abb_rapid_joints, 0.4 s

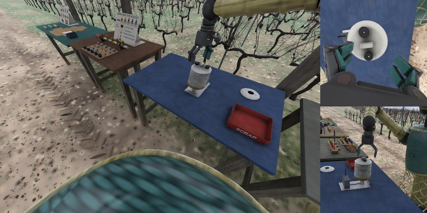R joints 128 11 57 79 -48 -77 3, 802 68 249, 0 0 -100, -76 65 0, 104. Torso joints 512. Base. Camera 122 30 557, 60 26 -76, 40 -92 0
MoveAbsJ [127.8,11.0,57.0,79.5,-48.4,-77.4,3.2], vmax, fine, tool0;
g_MoveTo 103.5;
Set_torso [512.4];
Set_base [0.0,0.0,0.0];

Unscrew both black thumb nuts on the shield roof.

MoveAbsJ [132.4,10.3,50.9,82.6,-42.9,-73.4,31.8], vmax, fine, tool0;
